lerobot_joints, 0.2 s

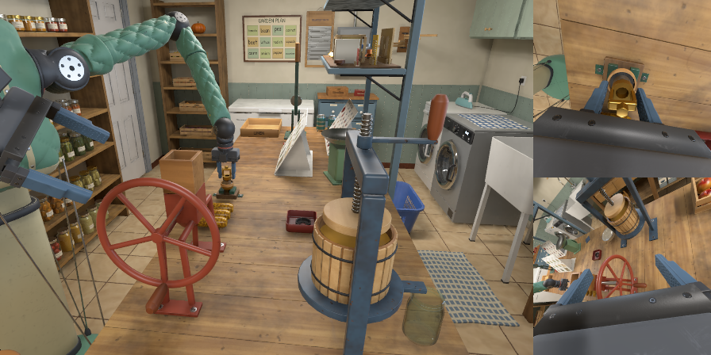R joints 77 54 -67 116 -93 50 32, 783 -111 486, 42 69 -59, 58 -70 -41, 110. L joints 11 108 -59 120 -98 40 135, 378 682 96, 0 0 -100, 92 38 0, 49. Torso joints 882. Base. Camera 1234 -358 650, -49 78 -39, 85 53 -1
{"right_j1.pos": 77.1, "right_j2.pos": 53.8, "right_j3.pos": -67.1, "right_j4.pos": 115.5, "right_j5.pos": -93.1, "right_j6.pos": 50.0, "right_j7.pos": 32.2, "right_grip.pos": 100, "left_j1.pos": 10.6, "left_j2.pos": 108.4, "left_j3.pos": -59.0, "left_j4.pos": 120.2, "left_j5.pos": -98.1, "left_j6.pos": 39.7, "left_j7.pos": 135.1, "left_grip.pos": 44, "t1.pos": 882.2, "forward.pos": 0.0, "left.pos": 0.0, "turn_left.pos": 0.0}

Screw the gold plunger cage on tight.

{"right_j1.pos": 77.1, "right_j2.pos": 53.8, "right_j3.pos": -67.1, "right_j4.pos": 115.5, "right_j5.pos": -93.1, "right_j6.pos": 50.1, "right_j7.pos": 32.2, "right_grip.pos": 100, "left_j1.pos": 11.0, "left_j2.pos": 108.3, "left_j3.pos": -59.2, "left_j4.pos": 120.2, "left_j5.pos": -97.9, "left_j6.pos": 40.1, "left_j7.pos": 142.9, "left_grip.pos": 44, "t1.pos": 882.3, "forward.pos": 0.0, "left.pos": 0.0, "turn_left.pos": 0.0}
